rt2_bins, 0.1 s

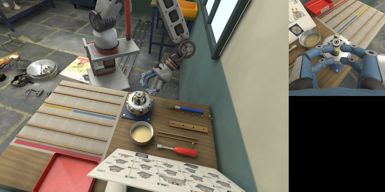R 837 46 133, 8 -73 -68, -99 -14 4, 15, tips 19 -15 130, 18 15 131, -18 15 131, -18 -15 131. Camera 1223 -175 626, -56 31 -77, 43 90 5

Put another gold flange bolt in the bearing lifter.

0 136 131 129 135 107 113 223 128 128 128 128 128 128 128 128 128 128 128 128
